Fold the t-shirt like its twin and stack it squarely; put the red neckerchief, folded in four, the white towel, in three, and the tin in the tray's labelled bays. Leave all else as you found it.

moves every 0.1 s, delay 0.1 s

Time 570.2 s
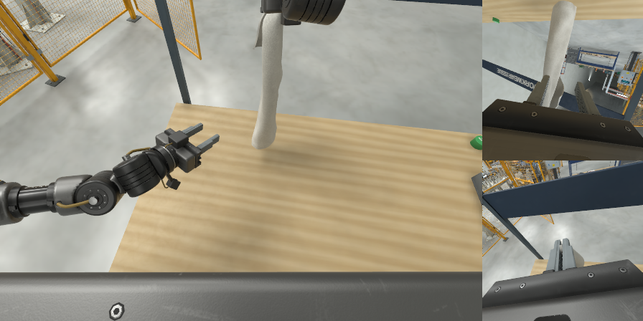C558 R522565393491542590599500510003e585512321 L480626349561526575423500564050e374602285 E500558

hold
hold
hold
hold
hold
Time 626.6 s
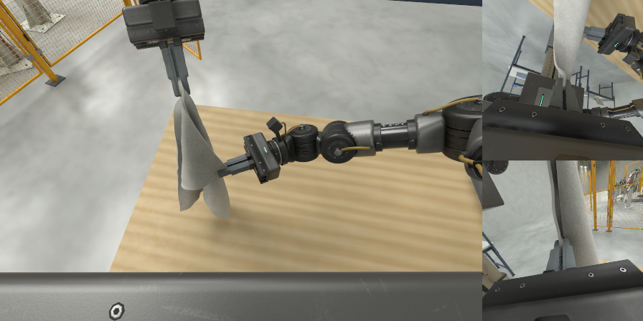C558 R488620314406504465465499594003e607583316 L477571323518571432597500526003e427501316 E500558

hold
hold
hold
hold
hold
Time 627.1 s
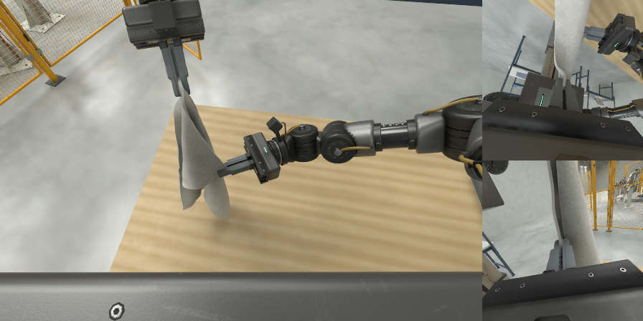C558 R488620314406504465465499594003e607583316 L477571323518571432597500526003e427501316 E500558

hold
hold
hold
hold
hold
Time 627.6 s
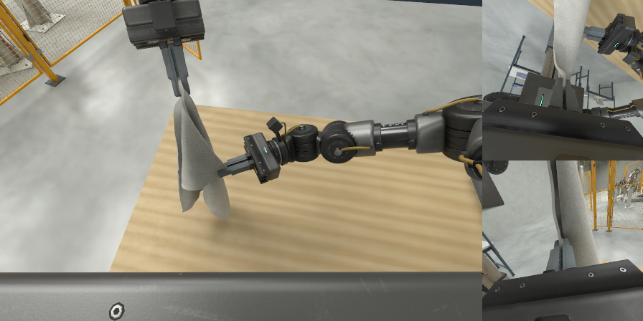C558 R488620314406504465465499594003e607583316 L477571323518571432597500526003e427501316 E500558

hold
hold
hold
hold
hold
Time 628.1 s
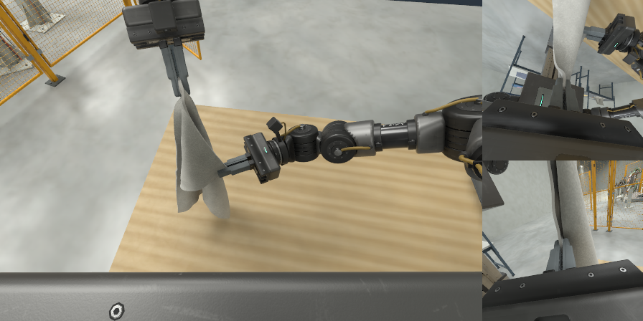C558 R488620314406504465465499594003e607583316 L477571323518571432597500526003e427501316 E500558

hold
hold
hold
R502499501500500499500 L500500500500499500500
R503498501500501498500 L500500500500497500500
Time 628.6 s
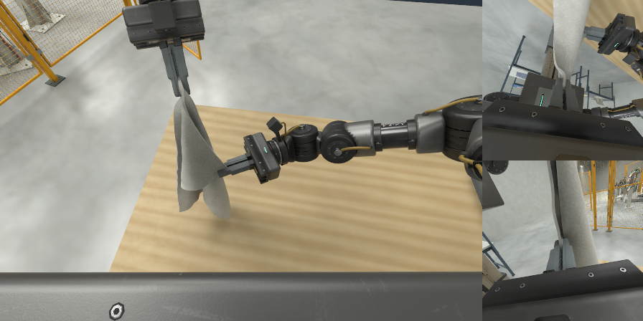C558 R488620315406504465465500594003e607583316 L477571323519571432596500527003e426501316 E500558

R505496502501501497500 L500500501501495500500
R506496503501501496500 L500500501501494500500
R508494504501501495500 L499500502501492501500
R509494504502502494500 L500500502502491501500
R510493504502502493500 L501500502502490501500e476508498
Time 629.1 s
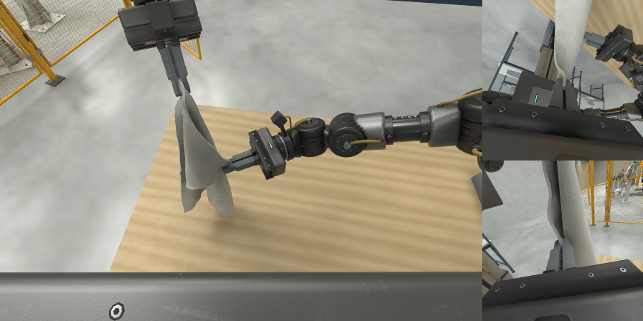C558 R493617317406513468468500595003e611576316 L478571324527573437592500540003e417506317 E500558

R510493504502502494500e509479501 L501500502502490501500
R511493504502502494500 L500500502502490501500
R511493505502502494500 L500500502502490500500
R510493505502501494500 L500500503501490500500
R510493505502502494500 L500500503501490501500
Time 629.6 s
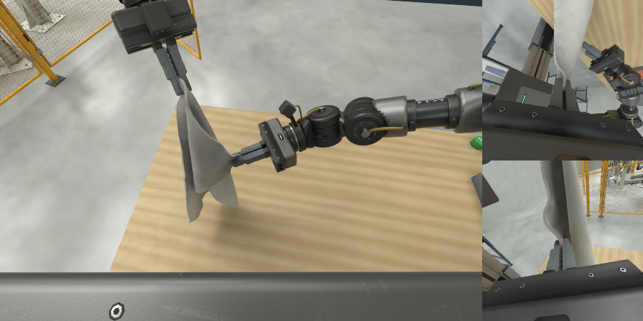C558 R497614319407523471471500596003e616566316 L478571326536575444584500554003e406511316 E500558

R510493505502502493500 L501500503502490501500
R511493504502502493500 L501500502502490501500
R511493504502502494500 L500500503502490501500
R511493504501502494500 L500500503501490501500
R510491505501502493500 L500500503501490501500
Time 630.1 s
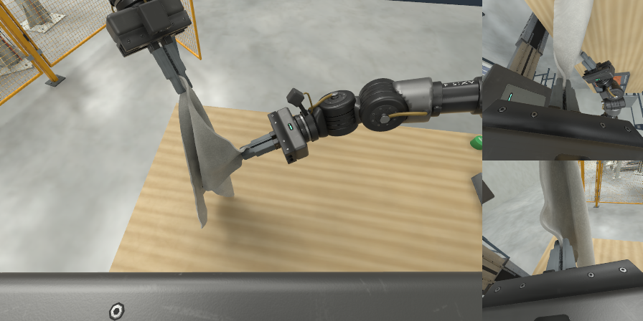C558 R503610321409535476474500597003e620557315 L478572327543577453573500568003e398515315 E500558

R510490506502502492500 L500500503501490501500
R510488506502503492500 L500500503502490501500
R510487506501503492500 L499500503502490501500
R511487506501503492500 L499500502501490502500
R511486506502503492500 L500500503501490502500
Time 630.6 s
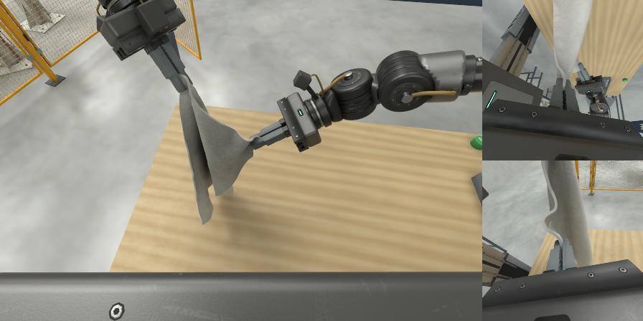C558 R509604325414548481479501598003e623546313 L478572329548579463560500580003e393518313 E500558

R511486506502503492500 L500500503501490502500
R510487506501503492500 L500500503501490502500
R510487506501503491500 L499500503501490502500
R510486506502502491500e498473496 L499500503501490501500
R511486506502502492500e497473495 L499500503501490501500
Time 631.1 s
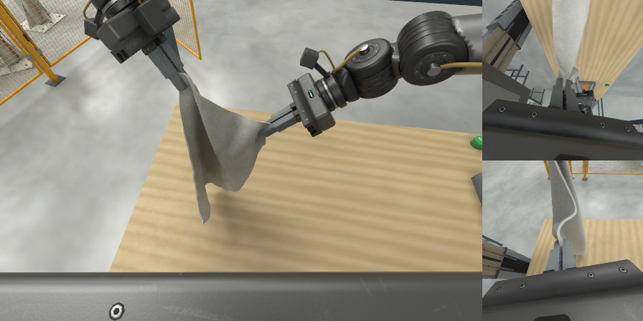C558 R514597328422561487484501599003e623534311 L478572331551582474545501589003e389520311 E500558

R511486506501503492500 L499500503501490502500
R511486506501503491500 L499499503501490502500
R510485506502503491500 L500500503501490502500
R509485505501503491500 L500500502501491502500
R507484503501503491500 L499500502501491502500
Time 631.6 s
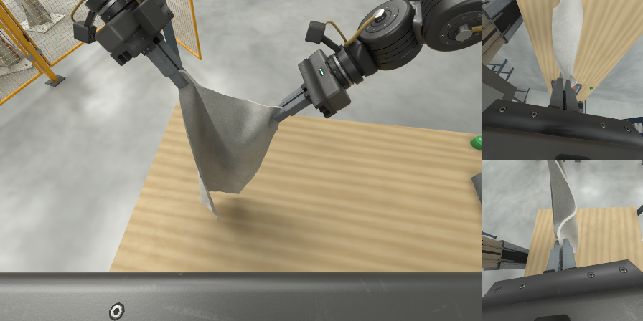C558 R520589331432573492490501599003e622521308 L477572332552584485527500596003e386520310 E500558

R506483503501503491500 L499500501501491502500
R505483503501503490500 L499500501500491501500
R506483503500503490500 L499500501500491501500
R506482503500503490500 L499500501500491502500
R506482503501503490500 L499500501501491502500
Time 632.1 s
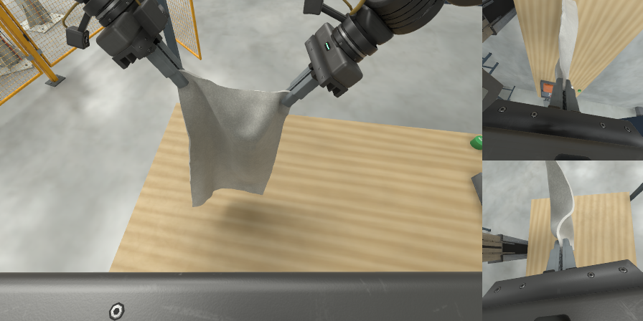C558 R523580333446584496495501600003e617508305 L477572333551586494511500599003e385520309 E500558

R506482503501503490500 L499500501501492502500
R505484502501502492500 L499500501500493502500
R504487502500502493500 L499500500500493502500
R503490501500502494500 L500500501500495501500
R503493501 L500499501500496501500
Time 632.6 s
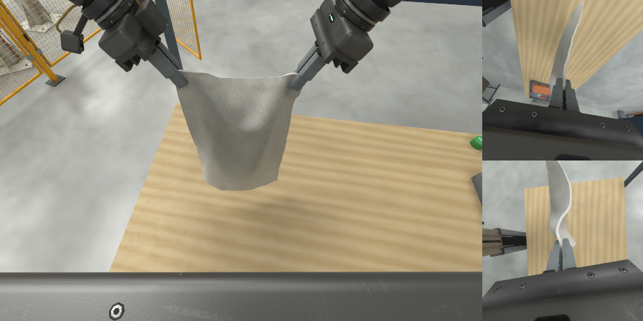C558 R525573334457590499499501600003e611499303 L476572333549587500501500600003e385519309 E500558

R501496501500501498500
hold
hold
hold
hold
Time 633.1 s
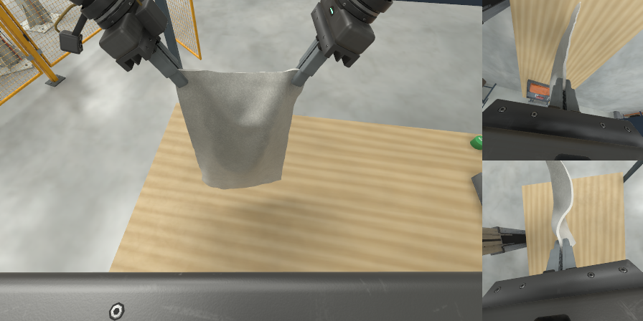C558 R526572334458591499499501600003e610497302 L476572333548588501499500600003e385518309 E500558

hold
hold
hold
hold
hold
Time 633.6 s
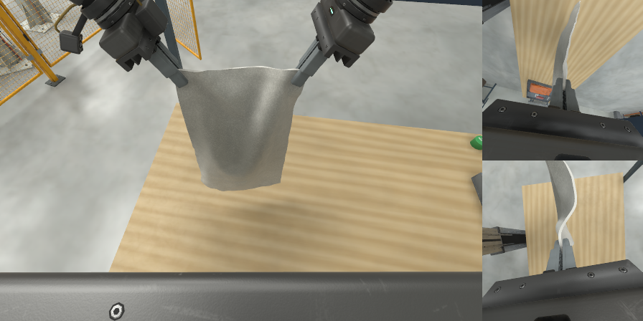C558 R526572334458591499499501600003e610497302 L476572333548587501499500600003e385519309 E500558

hold
hold
hold
hold
R501500500
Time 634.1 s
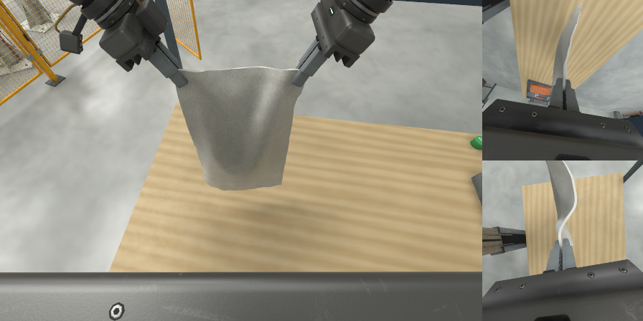C558 R526572334458591499499501600003e610497302 L476572333548587501499500600003e385519309 E500558

R502500500 L498500500
R503500499e502498497 L497500500
R504500499e503498496 L496500499
R504500499e503499497 L497500499
R504500500 L497500499
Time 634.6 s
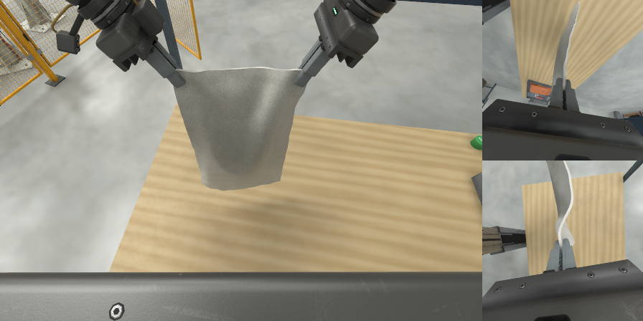C558 R527572334458591499499501600003e611497301 L475572333549587501499500600003e384519308 E500558

R503500500 L497500500
R503500500 L497500500
R503500500 L497500500
R504500500 L496500500
R504500499501500501500 L496499500
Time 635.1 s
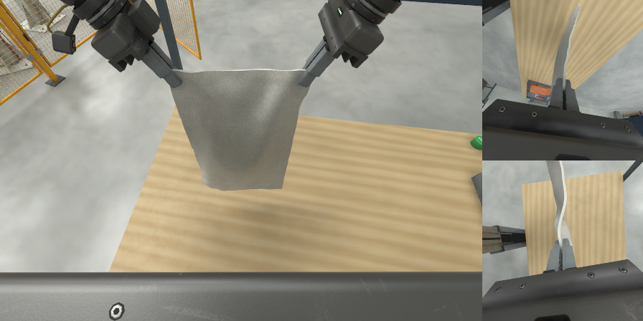C558 R529573334458591499499500600003e612497300 L473572333548587501499500600003e383519307 E500558

R504499499 L497499499
R504499499 L497500499500500500500
R503500500 L497500500
R503500500 L496500500
R503500500 L496500500
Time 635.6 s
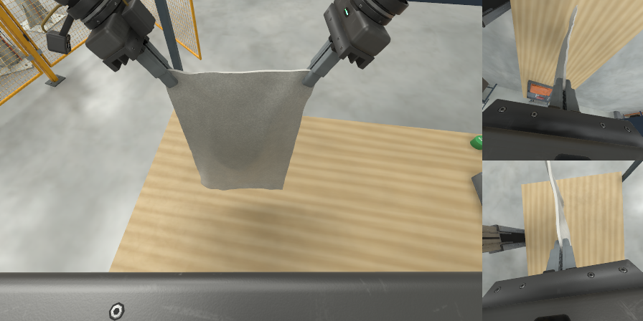C558 R531572334457590500499500600003e614498299 L472572333549587500499500600003e382519306 E500558

R503500500 L497500500
R503500499 L497500500
R504500499 L497500500
R500500500 L501500500
hold
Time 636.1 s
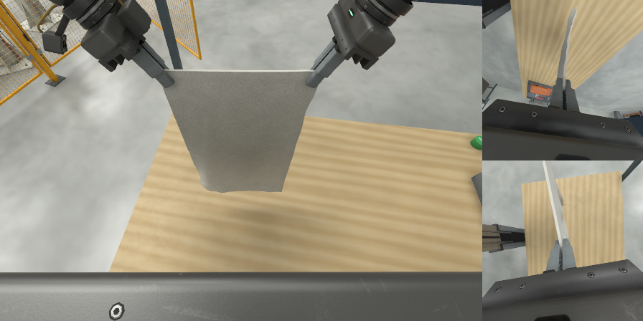C558 R531573334457590500499500600003e615498299 L471572333549587500499500600003e381520306 E500558

L500499500
hold
hold
hold
hold
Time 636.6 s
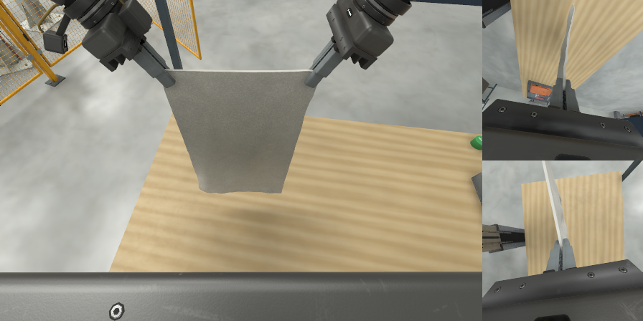C558 R531573334457590500499500600003e615498299 L471572333549587500499500600003e381520306 E500558

hold
L500500500
hold
hold
hold
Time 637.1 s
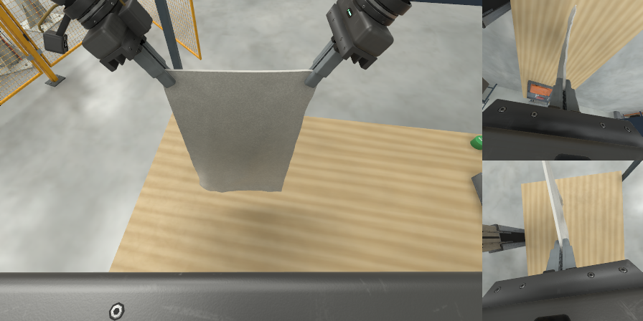C558 R531573334457590500499500600003e615498299 L471572333549587500499500600003e381520306 E500558

hold
hold
hold
hold
hold
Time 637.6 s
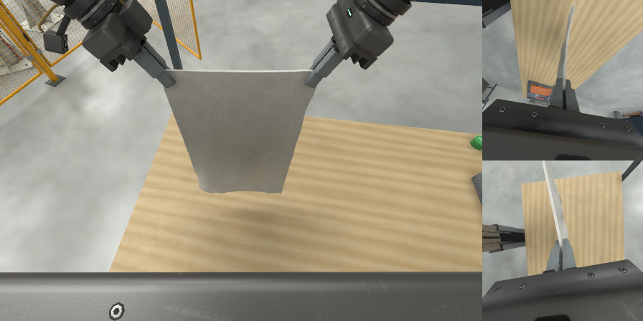C558 R531573334457590500499500600003e615498299 L471572333549587500499500600003e381520306 E500558

hold
hold
hold
hold
hold
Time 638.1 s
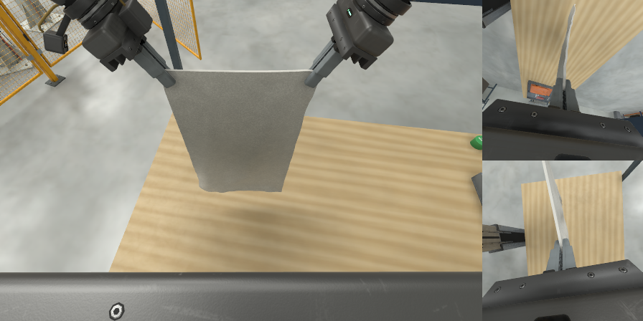C558 R531573334457590500499500600003e615498299 L471572333549587500499500600003e381520306 E500558

hold
hold
B499500499
B495500490
B488500476
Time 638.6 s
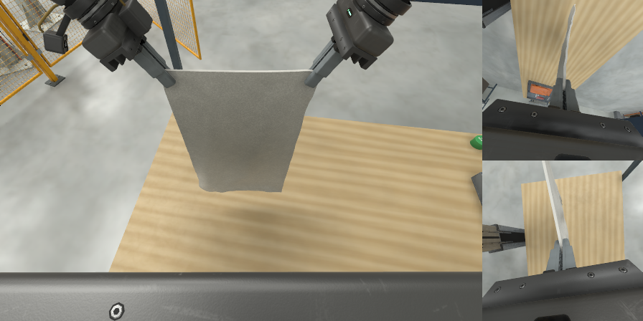C558 R531573334457591500499500600003e615498299 L471572333549587500499500600003e381519305 E500558

R502498497 B480501460
R504498495 L504498495 B474501447
B469502438
R504499496 L503498496 B466502433
L500499499500501500500 B464502431
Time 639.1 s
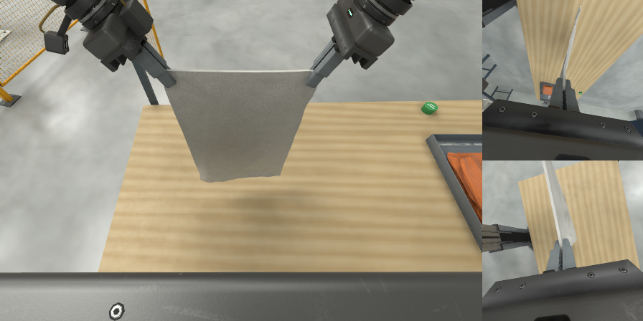C558 R532573334457590500499500600003e614498299 L471572333548588501499500600003e381520306 E500558

B466502434
R497499500 B470502440
B475501450
B481501465
R498501503 L498501502 B489501479
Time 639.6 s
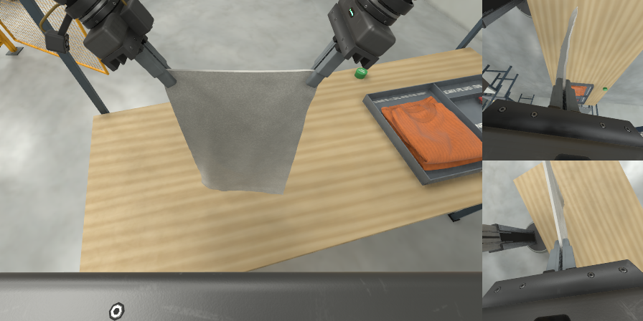C558 R532572334457590500499499600003e615498300 L471572334548588500499500600003e381520307 E500558

R497501503 B496500491
R496501504 L496501503 B500500495
B501500489
B500500480
R503499498 B500500472
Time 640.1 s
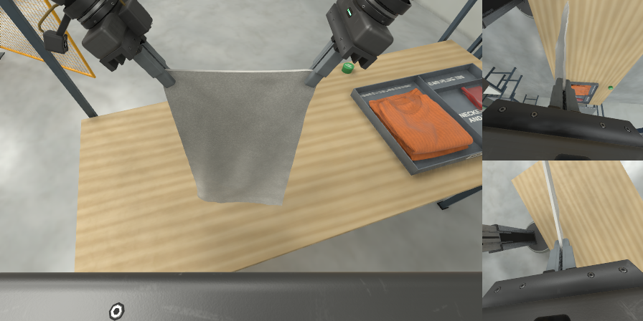C558 R532573334458591500499500600003e615498300 L471572333549587500499501600003e381520304 E500558

B500500465
R504499498 L504499498 B500500458
B500500453
B500500448
R499500500 B500500441
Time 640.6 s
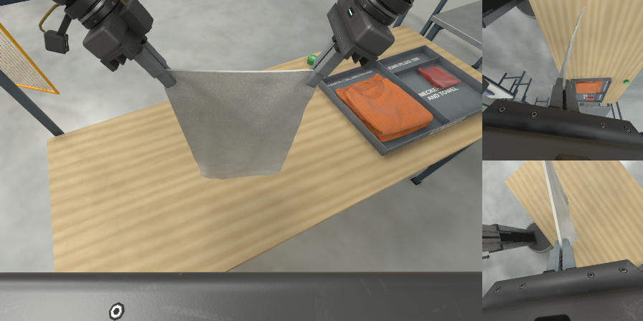C558 R532573334457590500499500600003e613498301 L471572333549587500499500600003e380520303 E500558

B500500437
L502499499 B500500433
B500500427
B500500424
B500500423
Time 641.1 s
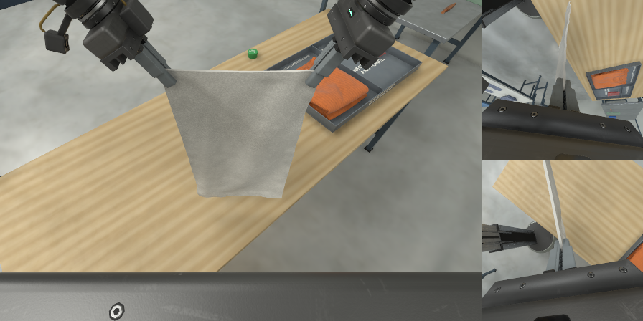C558 R532573334457590500499500600003e615498299 L471572333548587500499500600003e381520306 E500558

B500500420
R500499499 B500500418
B500500417
B500500416
B500500418
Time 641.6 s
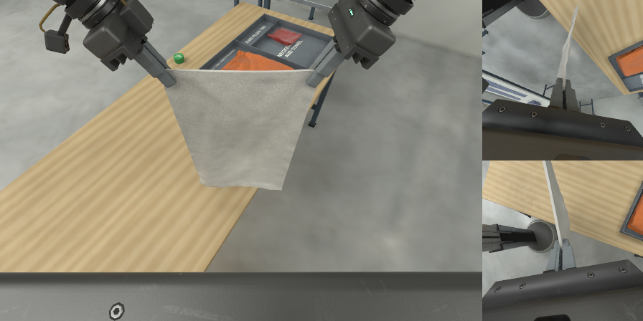C558 R532572334457590500499500600003e612498302 L471572333549587500499500600003e379520302 E500558

B500500417
L500500499 B500500419
B500500422
B500500426
B500500429
